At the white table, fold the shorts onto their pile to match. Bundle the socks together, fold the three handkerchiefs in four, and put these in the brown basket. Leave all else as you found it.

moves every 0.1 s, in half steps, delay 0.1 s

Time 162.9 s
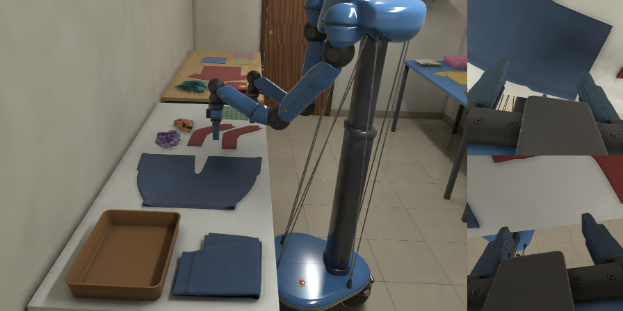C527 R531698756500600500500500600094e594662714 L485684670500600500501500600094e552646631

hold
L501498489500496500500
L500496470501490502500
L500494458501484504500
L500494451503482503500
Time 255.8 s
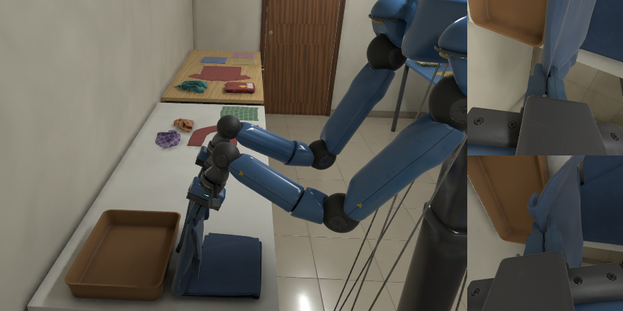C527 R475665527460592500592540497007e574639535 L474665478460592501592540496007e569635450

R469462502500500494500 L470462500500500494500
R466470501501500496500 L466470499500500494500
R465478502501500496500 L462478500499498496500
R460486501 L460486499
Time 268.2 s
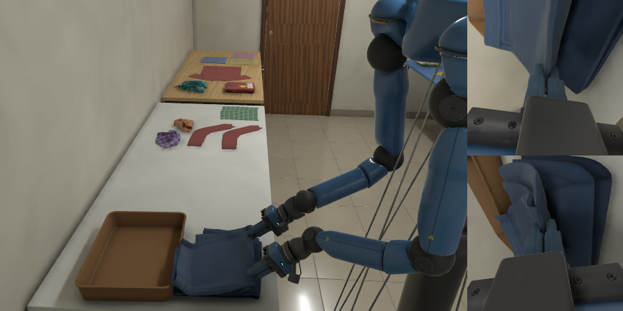C527 R520716526422563501563578498006e635646546 L518716478422562501562578497007e619648427

R508504499 L510506499501500502500
R503502501
hold
hold
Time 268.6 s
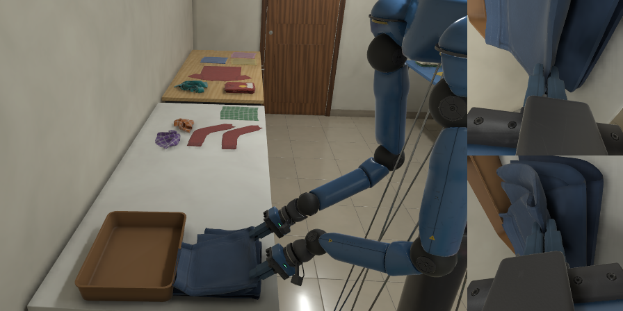C527 R521717526421561501561579497006e636646547 L520717478421561502561579497007e619648427

hold
R503506501 L502508499
R504516501501500502500 L504516499499498503500
R504522501501500504500 L504520499
R504524501 L506524500501500502500
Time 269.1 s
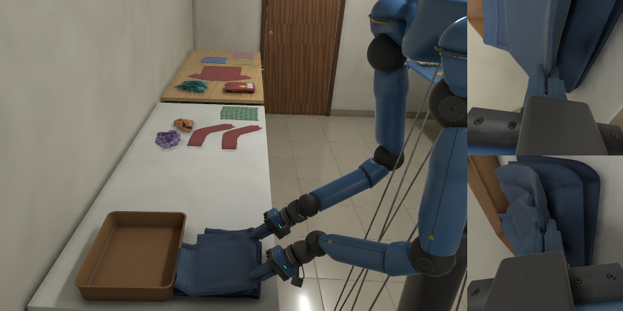C527 R521719526421561501561579497006e636646547 L520719478421561501561579497007e619648427

R504522501501500504500 L506524500501500504500
R504518501 L504520499499500504500
R504510501 L502510499
hold
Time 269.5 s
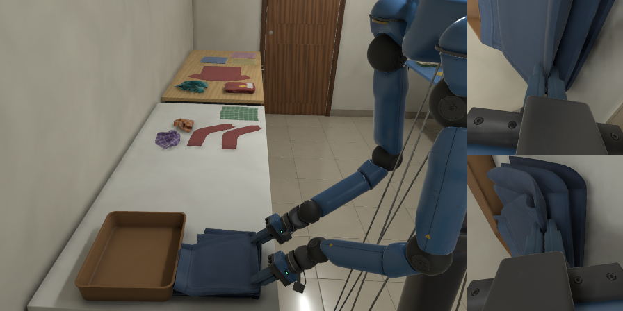C527 R522723526419559502559581498007e634646546 L521723478419558501558581497008e617649428

hold
hold
R498502501499500498505 L497504499499500498504
R496500501499500498508 L496502499499500498507
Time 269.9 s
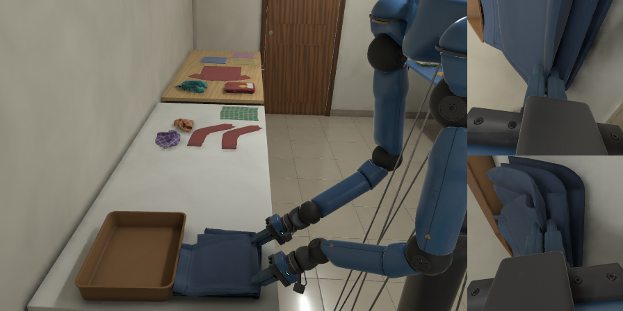C527 R523724526419558502558581498007e634647547 L521723478419558501558581497008e617649428

R496498501 L495500498
R496498501500500500509 L495500498499500498509
R494496500 L495498498
R496498501499500498508 L497500499499500498509
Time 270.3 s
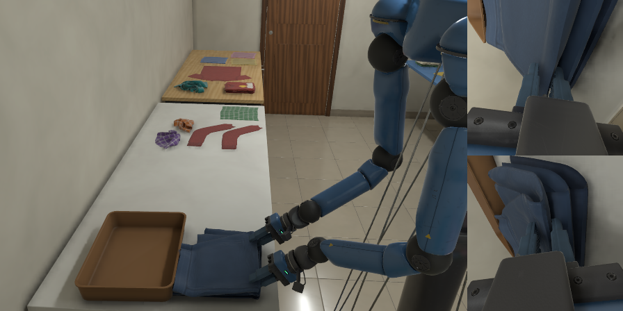C527 R522723526419558501558581498022e634647546 L520722478419558502558581497021e617649428

R494496502 L495500498
R498500501 L497502499
hold
R498500501 L499502498
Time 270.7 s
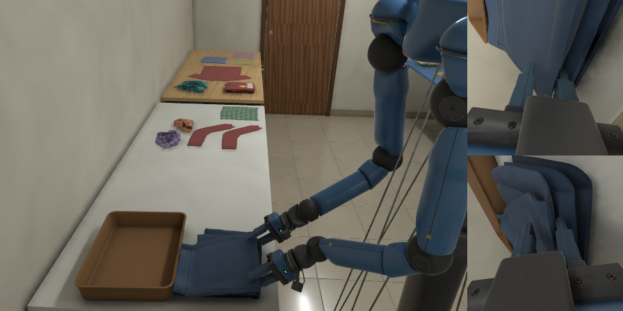C527 R521722526419559501559581497030e634647546 L520722478419558502558581498030e618649428

R509498501 L508502497
R519496500 L520500497
R525494500 L529498499
R529492499500500500503 L533496497499500498503
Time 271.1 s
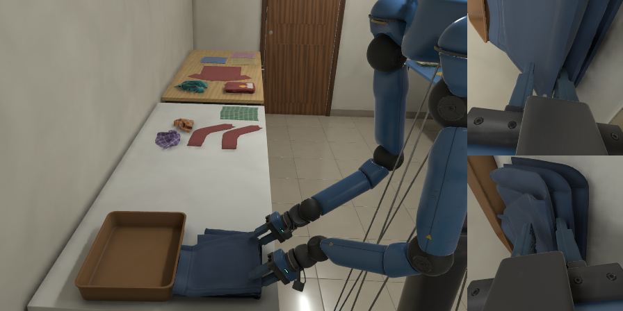C527 R523722526419559501559581497030e636646547 L521721478419558502558581498030e619648427

R531490498 L534492499
R532486500502500499504 L532486500499500498504
R527480499501502496500 L528480501500500494500
R523474500499502490503 L523474500501500489500
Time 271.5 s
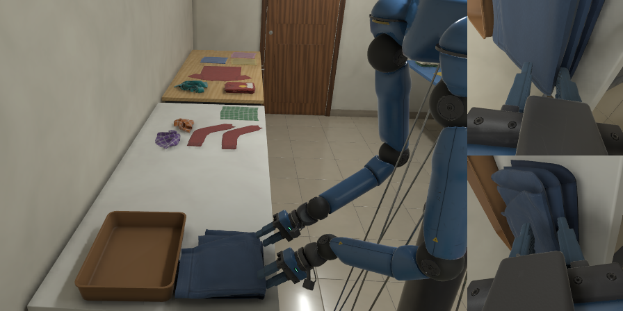C527 R530719526419559501559581498034e641644550 L528720477419559501559581497034e622648423

R521470499500500487500 L521470499499500490500
R521470499501498489500 L519470500499500490504
R518472498499498490500 L517472500501500489500
R515474499499500492503 L515474499501500489500
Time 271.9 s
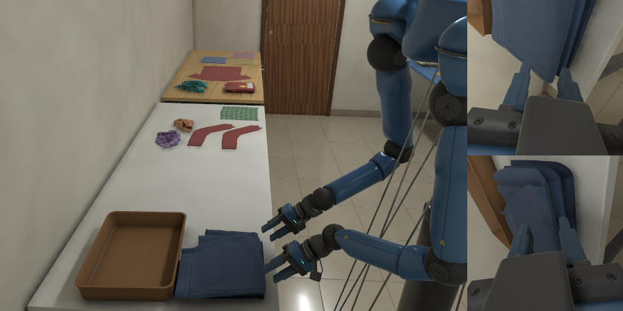C527 R535713526424566501565576497037e647642553 L533713477424565501565576497038e625647418

R513478500501500491500 L514476497499500492500
R513482500499500492500 L511480501500500494500
R506488500 L507488502
L502496499
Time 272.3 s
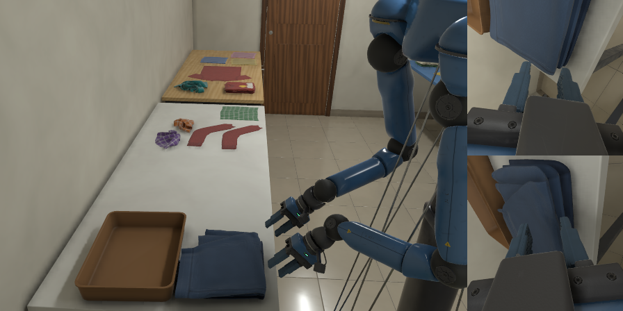C527 R538708526429571501570571497040e649641555 L536708477429570501570571497038e626646416

hold
hold
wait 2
L501500502
hold
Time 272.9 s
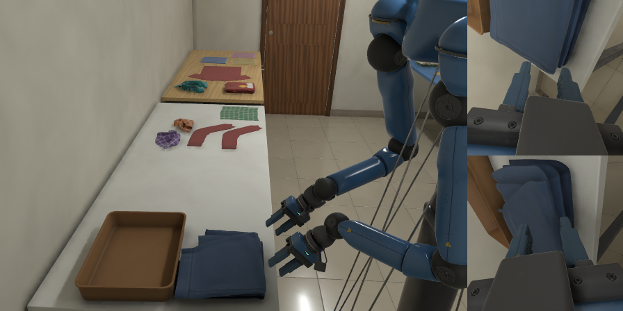C527 R538708526429571501571571497040e650641555 L537708477429571501570571497038e626646416

hold
hold
R494494502505494496503 L488490496499500496505
R489488506511486494504 L478480491499500492509
R486486507510482492500 L473474490501500489500
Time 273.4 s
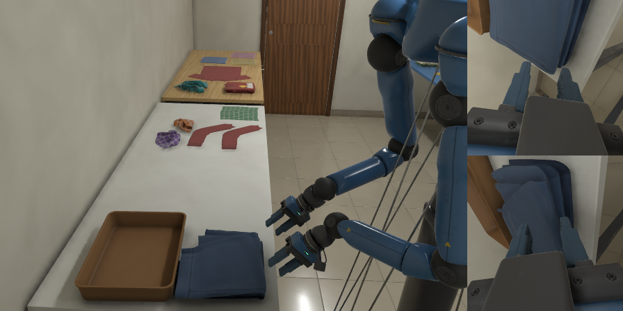C527 R538707526430571501571570499040e650641554 L536707477430571501571570497038e626646416

R486488507510482492507 L471472491498500488514
R486486509512482492500 L469472489498500488500
R484486510514480491503 L468472488498498488505
R482484510514478491500 L466468486498498488500
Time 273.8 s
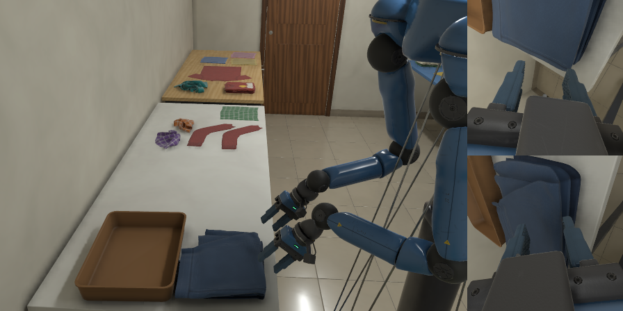C527 R535704528434576498574565515047e649642549 L529701475437577501577563496053e626647421

R482482510515476488503 L463466485499500485506
R482482510515476488500 L461462484499500485500
R479482513515474488504 L459462485499498485506
R479482513517474488500 L458462483497498484500
